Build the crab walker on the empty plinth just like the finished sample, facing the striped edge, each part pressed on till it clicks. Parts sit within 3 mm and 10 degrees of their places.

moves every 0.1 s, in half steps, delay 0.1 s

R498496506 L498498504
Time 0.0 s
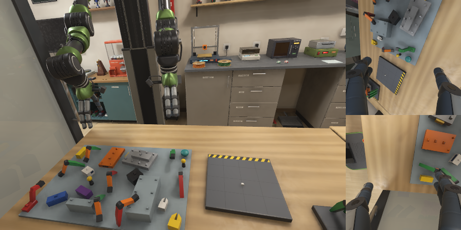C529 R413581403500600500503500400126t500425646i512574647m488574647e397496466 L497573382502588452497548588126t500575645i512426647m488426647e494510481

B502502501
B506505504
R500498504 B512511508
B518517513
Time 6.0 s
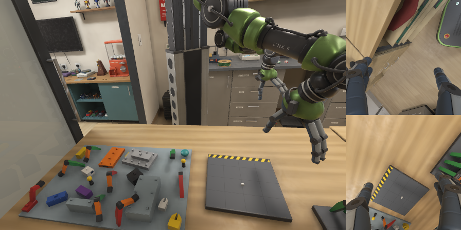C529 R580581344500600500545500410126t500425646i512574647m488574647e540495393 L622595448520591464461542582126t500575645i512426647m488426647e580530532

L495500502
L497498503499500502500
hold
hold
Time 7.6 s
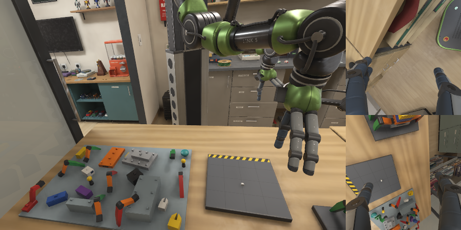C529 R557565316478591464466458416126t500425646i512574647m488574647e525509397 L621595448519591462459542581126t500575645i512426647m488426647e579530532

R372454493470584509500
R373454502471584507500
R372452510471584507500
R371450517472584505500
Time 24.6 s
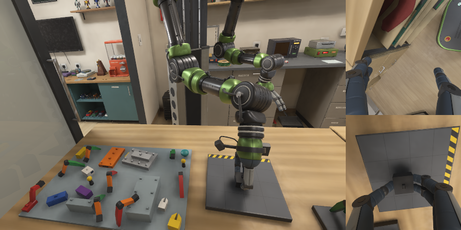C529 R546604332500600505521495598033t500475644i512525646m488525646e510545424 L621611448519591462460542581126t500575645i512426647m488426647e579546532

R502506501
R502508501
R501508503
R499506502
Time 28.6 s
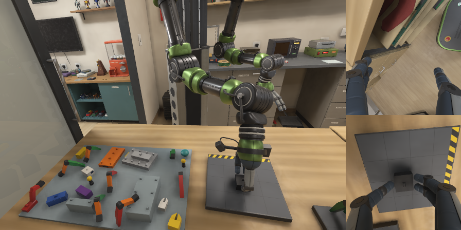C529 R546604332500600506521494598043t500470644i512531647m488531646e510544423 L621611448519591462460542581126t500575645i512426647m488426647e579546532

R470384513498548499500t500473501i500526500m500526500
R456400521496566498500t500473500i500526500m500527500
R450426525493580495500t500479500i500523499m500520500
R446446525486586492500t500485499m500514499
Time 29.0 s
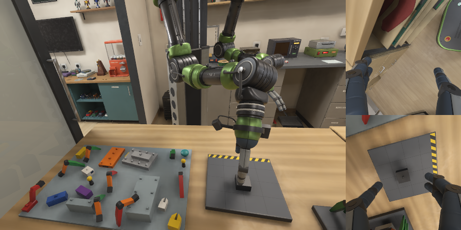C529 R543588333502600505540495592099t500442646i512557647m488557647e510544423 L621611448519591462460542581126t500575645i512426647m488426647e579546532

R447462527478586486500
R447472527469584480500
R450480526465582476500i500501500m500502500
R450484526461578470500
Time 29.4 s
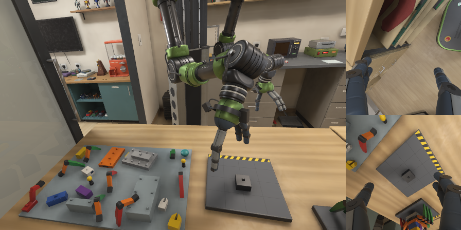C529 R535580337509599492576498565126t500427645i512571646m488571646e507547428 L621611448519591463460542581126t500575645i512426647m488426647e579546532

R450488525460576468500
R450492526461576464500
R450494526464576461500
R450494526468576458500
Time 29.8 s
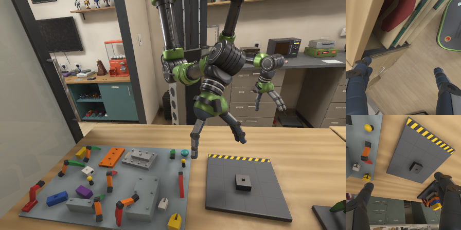C529 R527578340516593466596493528126t500427645i512572646m488572647e501550440 L621611448519591462460542581126t500575645i512426647m488426647e579546532

R448496526473576456500
R446496525477576453500
R445498527482576451500
R444498528487576449500
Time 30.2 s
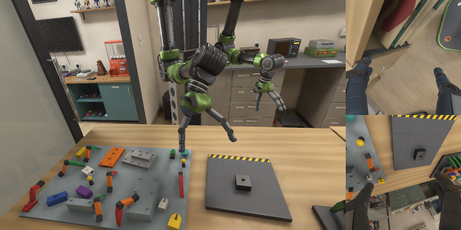C529 R519577343518581444596472491126t500427645i512572646m488572647e496551450 L621611448519591462460542581126t500575645i512426647m488426647e579546532

R445498527492576447500
R445498527495574446500
R443498526499574445500
R443500526501574446500
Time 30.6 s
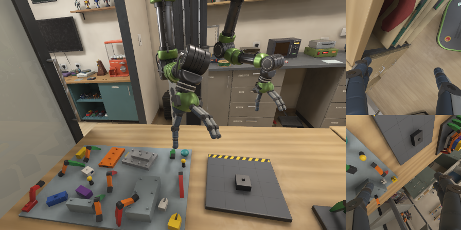C529 R511577347514572432573446458126t500427645i512572646m488572647e494551457 L621611448519591462460542581126t500575645i512426647m488426647e579546532

R443500526504574445500
R445500527504574445500
R445500527505574443500
R443498526504574445500
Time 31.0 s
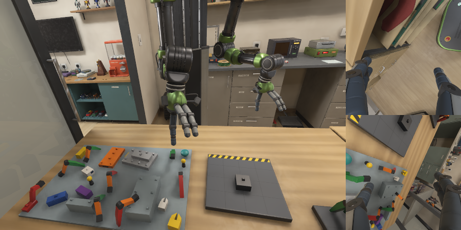C529 R502577351507570429532430436126t500427645i512572646m488572647e493551461 L621611448519591462460542581126t500575645i512426647m488426647e579546532

R443500526502574444500
R443500526502574444500
R443502526502574444500
R444502524504574445500
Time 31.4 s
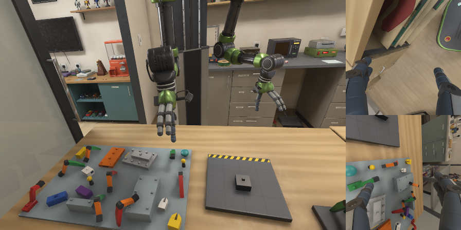C529 R493577355499569428482429432126t500427645i512572646m488572647e495551465 L621611448519591462460542581126t500575645i512426647m488426647e579546532

R446504525506574446500
R446504525506574446500
R444506524508574447500
R445508522509576447500
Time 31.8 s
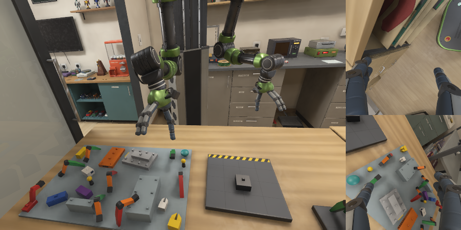C529 R484578358492573432437443447126t500427645i512572646m488572647e497550468 L621611448519591462460542581126t500575645i512426647m488426647e579546532

R445512522513576449500
R448514521516576452500
R448518519521576455500
R450522520528574455500
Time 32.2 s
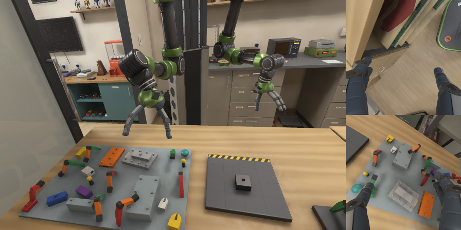C529 R475580362487580441408467477126t500427645i512572646m488572647e500550468 L621611448519591462460542581126t500575645i512426647m488426647e579546532

R452526516540572458500
R457532514549566462500
R461540510560560467500
R466550507563552468500
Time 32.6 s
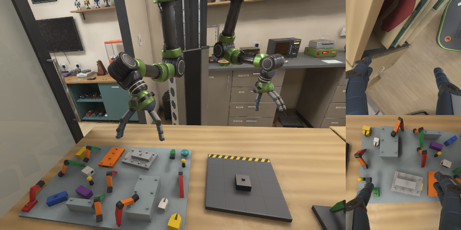C529 R468584365487592462401491511126t500427645i512572646m488572647e498551461 L621611448519591462460542581126t500575645i512426647m488426647e579546532

R474560504556540476500
R483568504545526482500
R492562503528514490500
R497550503
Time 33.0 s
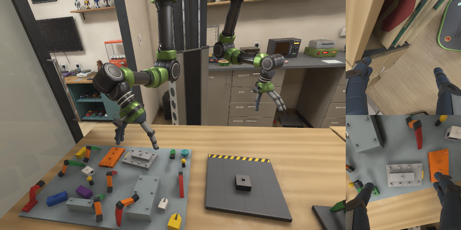C529 R463593366497600494406499534126t500427645i512572646m488572647e491551450 L621611448519591463460542581126t500575645i512426647m488426647e579546532

R498532504
R501518503
R501508503
hold
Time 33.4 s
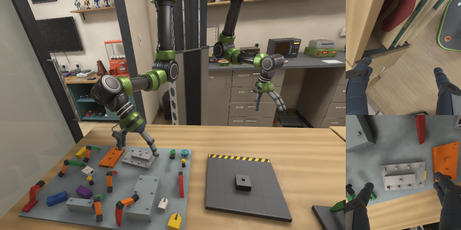C529 R463600367499600501407498536126t500427645i512572646m488572647e490551447 L621611448519591462460542581126t500575645i512426647m488426647e579546532

hold
hold
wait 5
R501514503
R503528503499502502500
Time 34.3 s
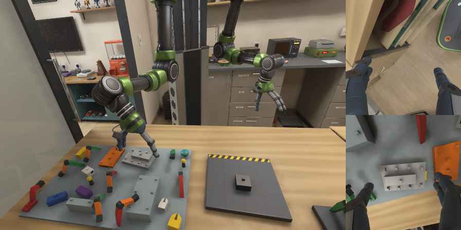C529 R463601367499600501407498536126t500427645i512572646m488572647e490551448 L621611448519591462460542581126t500575645i512426647m488426647e579546532

R505540504
R503544503t500505500i500495500m500496500
R501538503t500506500m500495500
R501528503498500499500i500495500m500495500
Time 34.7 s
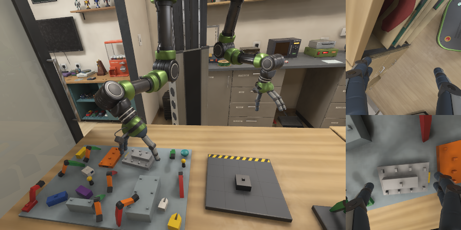C529 R464606367498600501407498537126t500428645i512571647m488571647e490551448 L621611448519591463460542581126t500575645i512426647m488426647e579546532

R501516503t500505500i500495500m500495500
R501512503t500505500i500499500m500500501
Rt500505500i500499501m500500501
Rt500505500
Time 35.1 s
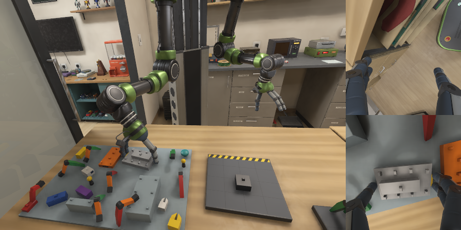C529 R463609367497600500407497537116t500435645i512568645m488569646e491551449 L621611448519591462460542581126t500575645i512426647m488426647e579546532

Rt500501501i500495502
Rt500515502i500482504m500485504
Rt500531501i500469504m500472505
R501498503t500544497i500461503m500463504
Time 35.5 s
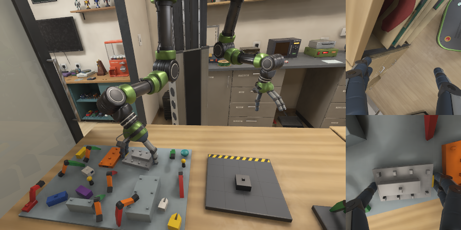C529 R464610367498600500407498537114t500438646i512569646m488569647e491551449 L621611448519591462460542581126t500575645i512426647m488426647e579546532

R501494503
R501486503t500543497i500461503m500464503
R499472502
R499462502
R499468502
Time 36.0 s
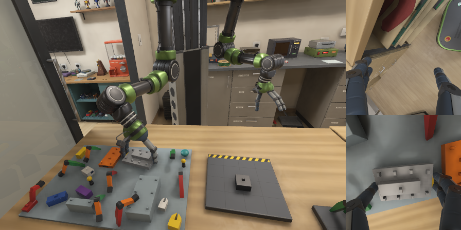C529 R464608367498600500407498537112t500440646i512569646m488569647e491551449 L621611448519591463460542581126t500575645i512426647m488426647e579546532

R502478501
hold
R500494500
hold
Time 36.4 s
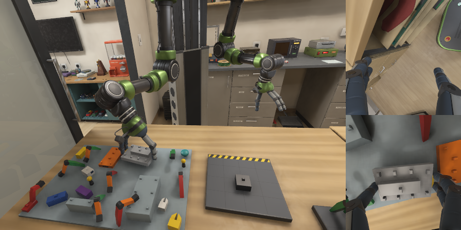C529 R464605367498600500407498537112t500440646i512569646m488569647e491551449 L621611448519591462460542581126t500575645i512426647m488426647e579546532

hold
R501474503497498501500
R504448502492494503500
R513426501476482509500
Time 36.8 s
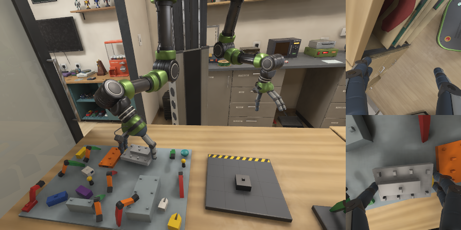C529 R464603367498600499407498536112t500440646i512569646m488569647e491551449 L621611448519591463460542581126t500575645i512426647m488426647e579546532

R522420499458468517500
R531428498446454525500
R536440496442444530500
R542454494445436533500
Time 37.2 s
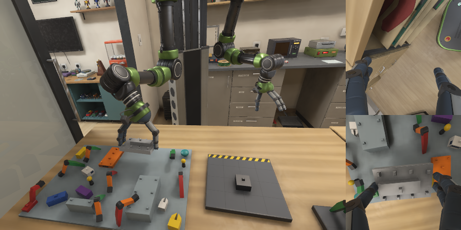C529 R467592366491597477402495520112t500440646i512569646m488569647e494551455 L621611448519591463460542581126t500575645i512426647m488426647e579546532

R544462488452430536500
R548470485460426537500
R551476483468424540500
R554480482477422543500
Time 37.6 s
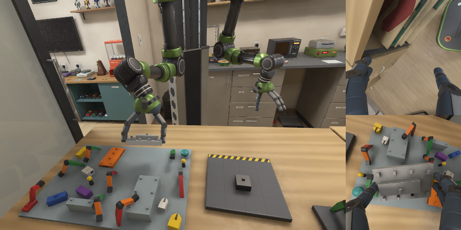C529 R473585363487585449404477486112t500440646i512569646m488569647e499551465 L621611448519591462460542581126t500575645i512426647m488426647e579546532

R554484482483420545500
R554486480489420547500
R556488480495420548500
R555490478499422549500
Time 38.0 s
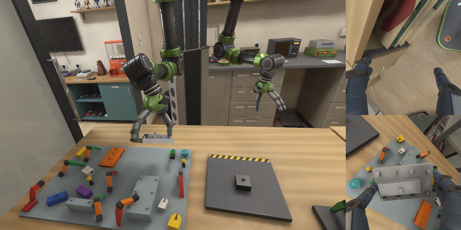C529 R482583359492577437426452452112t500440646i512569646m488569647e498551467 L621611448519591462460542581126t500575645i512426647m488426647e579546532

R555492478500422550500
R555494478500422550500
R555494478500422550500
R557496479500422552500
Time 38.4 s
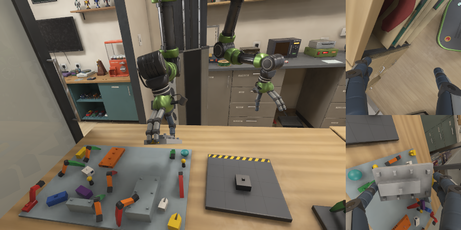C529 R491582355498575434468437429112t500440645i512569646m488569647e495551463 L621611448519591463460542581126t500575645i512426647m488426647e579546532

R557496479498422551500
R557496479498422551500
R555498478498424551500
R555498478495424552500
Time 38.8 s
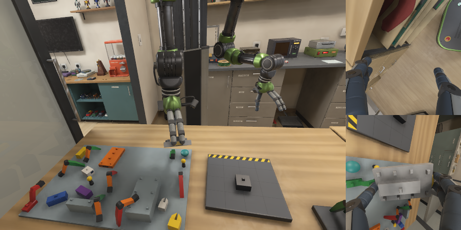C529 R500582352505575435518435426112t500439645i512569646m488569647e494551459 L621611448519591463460542581126t500575645i512426647m488426647e579546532

R555498478495424552500
R555496478495422552500
R555496478498422551500
R555496478500422552500
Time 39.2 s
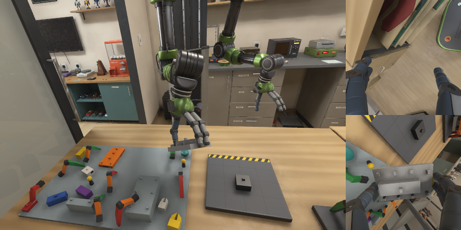C529 R509582348511576436563445445112t500440645i512569646m488569647e494551455 L621611448519591463460542581126t500575645i512426647m488426647e579546532

R555498478502422551500
R555498478507422551500
R553498477514422549500
R551498478519424547500
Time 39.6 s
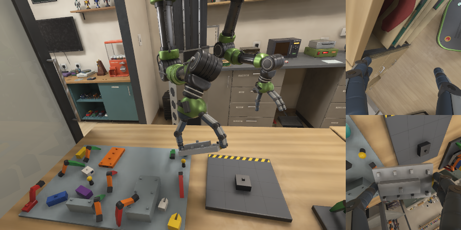C529 R517582344515581444592468478112t500440646i512569646m488569647e496551451 L621611448519591463460542581126t500575645i512426647m488426647e579546532

R549498477524424545500
R549498477530424541500
R549498477536424539500
R547500477539424536500
